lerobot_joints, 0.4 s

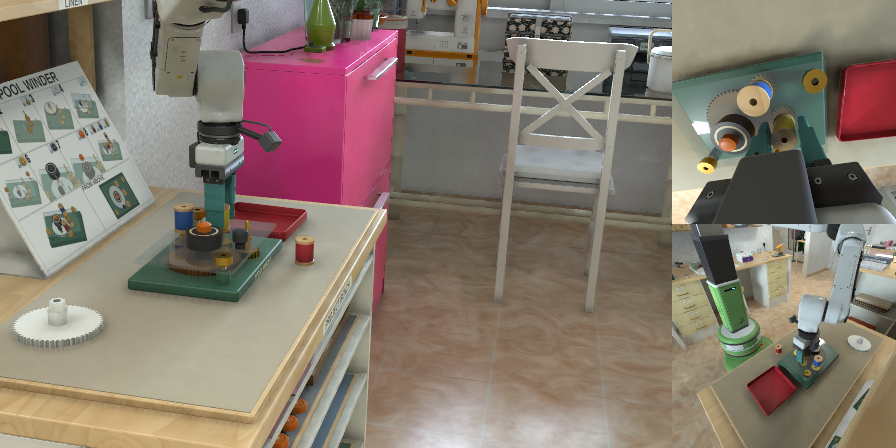R joints -34 88 125 95 -84 -55 -64, 748 -72 84, 0 0 -100, 0 -100 0, 39. Torso joints 511. Base. Camera 281 1294 554, 19 -93 -32, -98 -21 3
{"j1.pos": -33.7, "j2.pos": 88.2, "j3.pos": 125.2, "j4.pos": 95.3, "j5.pos": -84.0, "j6.pos": -55.4, "j7.pos": -64.0, "grip.pos": 41, "t1.pos": 511.4, "forward.pos": 0.0, "left.pos": 0.0, "turn_left.pos": 0.0}

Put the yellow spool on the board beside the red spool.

{"j1.pos": -33.3, "j2.pos": 87.6, "j3.pos": 125.7, "j4.pos": 94.6, "j5.pos": -83.7, "j6.pos": -54.9, "j7.pos": -63.9, "grip.pos": 41, "t1.pos": 513.6, "forward.pos": 0.2, "left.pos": 0.0, "turn_left.pos": 0.0}
